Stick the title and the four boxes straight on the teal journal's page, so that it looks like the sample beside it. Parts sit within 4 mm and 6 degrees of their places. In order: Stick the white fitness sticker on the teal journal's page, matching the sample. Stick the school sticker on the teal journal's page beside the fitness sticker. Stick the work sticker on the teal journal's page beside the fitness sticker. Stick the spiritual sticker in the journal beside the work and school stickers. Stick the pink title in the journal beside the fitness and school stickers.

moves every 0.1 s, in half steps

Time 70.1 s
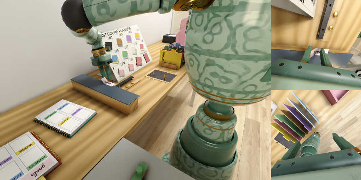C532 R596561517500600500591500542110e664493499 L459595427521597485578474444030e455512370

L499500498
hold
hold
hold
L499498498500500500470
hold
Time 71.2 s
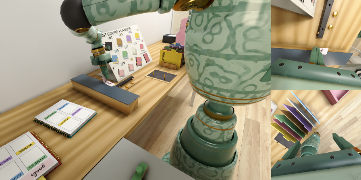C532 R595561517500600500591500542110e664493499 L459593427521597485578474444000e455511369

L514470490
L521460485
L525448484
L514436483500506500500
L500432479500516500500
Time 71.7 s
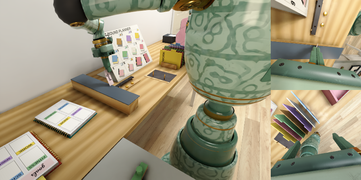C532 R596561517500600500591500542110e664493499 L463582423521597485578474442000e455506363

L475440466501528502500
L450460444501540502500
L431482429501550502500
L420498421500556500500
L416508423500558500500
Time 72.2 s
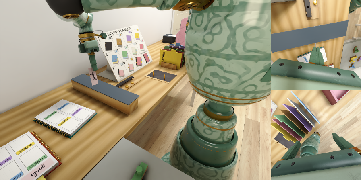C532 R596561516500600500591500542110e664493499 L449574409513597480552476418000e456500352

L415514423501556502500
L413518426501554502500
L414520428501552502500
L414522430501552502500
L413522432501554502500
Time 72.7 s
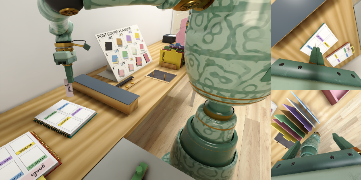C532 R596561517500600500591500542110e664493499 L425579388502597477503477403000e459497344

L413522432502552501500
L414522434502548501500
L417522437504542501500
L420522442504538501500
L432528454506532500500
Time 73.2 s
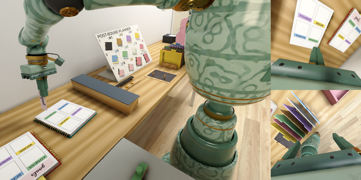C532 R596561517500600500591500542110e664493499 L405584373495598481468480407000e459498344

L451540469504528501500
L474544489504520501500
L498540513
L512530528
L518524532
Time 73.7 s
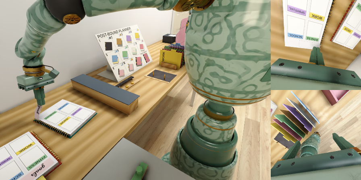C532 R596561517500600500591500542110e664493499 L400595373493599484455483412000e457502349

L515524531
L511524524
L509520516
hold
hold
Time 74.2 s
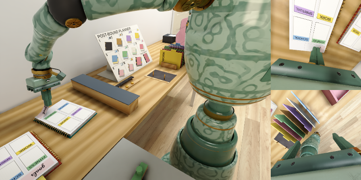C532 R595561517500600500591500542110e664493499 L402599377492598484455483412000e457505352

hold
L500500500
L501502502
L504512507
L508522512
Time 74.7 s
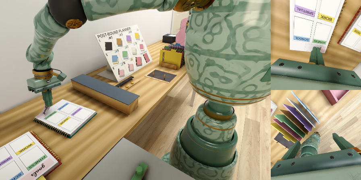C532 R596561517500600500591500542110e664493499 L403601378492599485455483412000e457505353

L508526512
L504524507
L503522503
L502518501
hold
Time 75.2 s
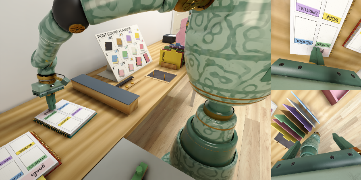C532 R596561517500600500591500542110e664493499 L404606379492598484456483412000e457509356

hold
L502504501499500498500
hold
hold
L501504502504502499524
L501504502505500496500
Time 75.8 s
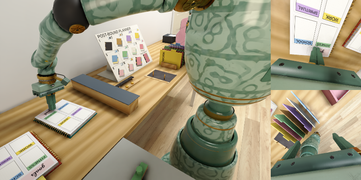C532 R596561517500600500591500542110e664493499 L404607379493599485455483412000e457509356

hold
L500500500502500499500
hold
hold
hold
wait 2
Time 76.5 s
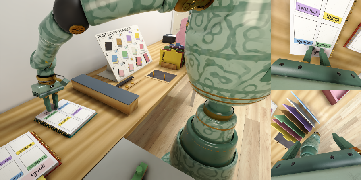C532 R596561517500600500591500542110e664493499 L404607380494599486455485412024e457510356

L504504505518500490500
L508508512532502482500
L503508512529502485500
L503508510519500492500
hold
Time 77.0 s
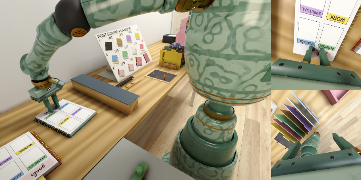C532 R595561516500600500591500542110e664493499 L405609382503600504454505411024e457512356

L501506504
hold
hold
L505506511502502499514
L509508516
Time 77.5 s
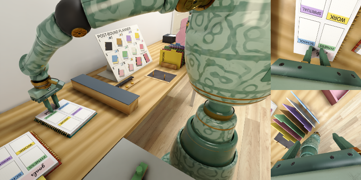C532 R596561516500600500591500542110e664493499 L405609382503600505454506411028e457512356

hold
hold
hold
hold
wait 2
L503500503
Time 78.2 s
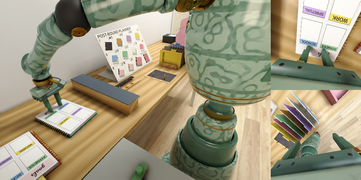C532 R596561517500600500591500542110e664493499 L405609383503600505454506411039e457511356

L498492499
L474494483498500501500
L454498466495500504500
L467508472495500504500
L486514488
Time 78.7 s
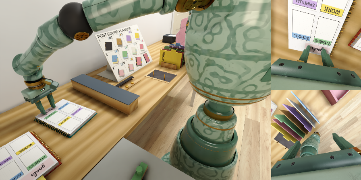C532 R596561517500600500591500542110e664493499 L399608379502600503454504411038e457515360

L499512498496500501500
L500510500496500501500
L500510500494500502500
L500508500493500504500
hold
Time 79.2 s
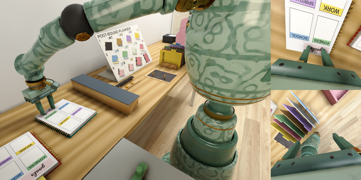C532 R596561517500600500591500542110e664493499 L399609379500600499454499411039e457515361

hold
hold
L500490500
L501468498
L509446489
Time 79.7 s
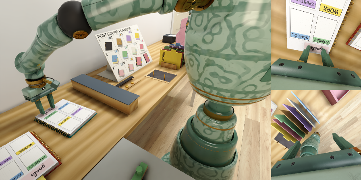C532 R595561517500600500591500542110e664493499 L399606379500600498454498411038e457512358

L521434479498500501500
L534436467
L542442458
L550448450
L554450444
